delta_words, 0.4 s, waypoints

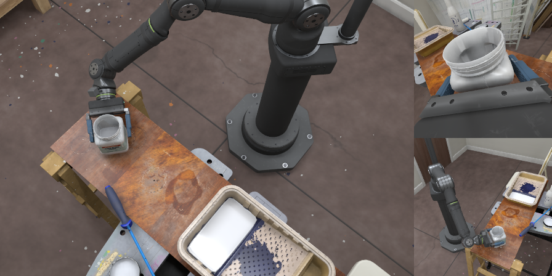R -301 1278 544, 15 26 -95, -99 0 -16, 110. Camera 1350, 1 92 39, 100 -1 0

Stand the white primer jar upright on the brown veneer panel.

R left 2 up 15 away 10
